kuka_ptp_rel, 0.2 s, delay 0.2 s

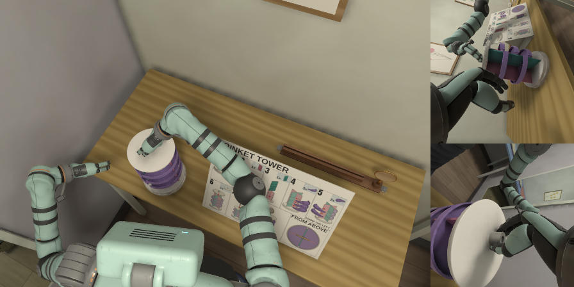R joints 91 2 -42 59 123 -95 -59, 451 221 252, 27 41 -87, -84 55 0, 20, tips 15 21 104, 19 55 106, 5 53 105. L joints -2 38 42 123 123 -102 -39, 378 393 171, 57 -6 -82, -32 90 -29, 26, tips 13 -20 105, 20 -58 106, 5 -59 105. Torso joints 232. Base. Camera 47 -168 1222, 43 17 -89, 24 -97 -6

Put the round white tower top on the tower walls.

R: PTP_REL {A1 0.26, A2 0.74, A3 0.12, A4 1.31, A5 0.56, A6 -0.41, A7 1.20}
R: GRIP(28.2)
R: SET_thumb({thumb_x -0.5, thumb_y -5.1, thumb_z 0.1})
R: SET_index({index_x 0.0, index_y 4.5, index_z 0.0})
R: SET_middle({middle_x 0.0, middle_y 5.4, middle_z 0.0})
L: PTP_REL {A1 -0.10, A2 -0.03, A3 0.08, A4 0.16, A5 0.03, A6 0.01, A7 0.03}
L: GRIP(26.0)
